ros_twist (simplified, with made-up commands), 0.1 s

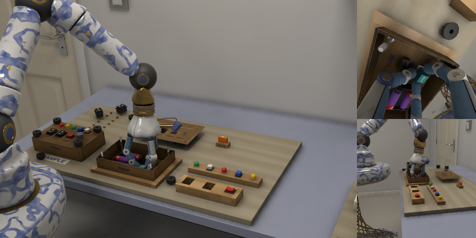R 387 -187 45, -17 -2 -99, -98 8 16, 20, tips 0 -9 146, 22 11 146, -18 10 145. Base. Camera -603 -881 766, 78 45 -44, 47 -88 -7

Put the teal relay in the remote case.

twist: {linear: {x: 0.000, y: 0.000, z: 0.090}, angular: {x: 0.00, y: 0.00, z: 0.00}}
gripper: {position: 0.017}
thumb: {thumb_x: 0.000, thumb_y: 0.000, thumb_z: 0.000}
index: {index_x: -0.009, index_y: 0.001, index_z: -0.008}
middle: {middle_x: 0.000, middle_y: 0.000, middle_z: -0.010}
cmd_vel: {linear: {x: 0.000, y: 0.000}, angular: {z: 0.00}}
